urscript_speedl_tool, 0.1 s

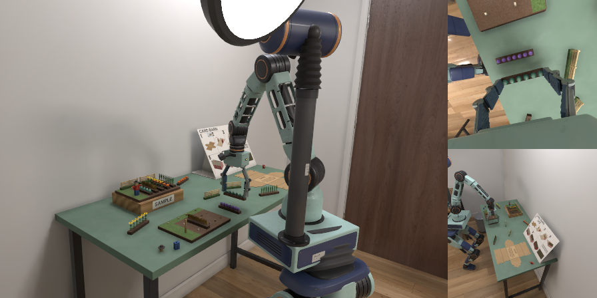R 64 482 1320, 0 100 1, -80 -1 60, 103. Base. Camera 554, 1 22 98, 100 -3 0

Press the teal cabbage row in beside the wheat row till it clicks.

speedl(in_tool([0.227, 0.007, -0.067, 0.00, 0.00, 0.00]), a=5)
rq_move(82)
set_base([0.000, 0.000, 0.00])
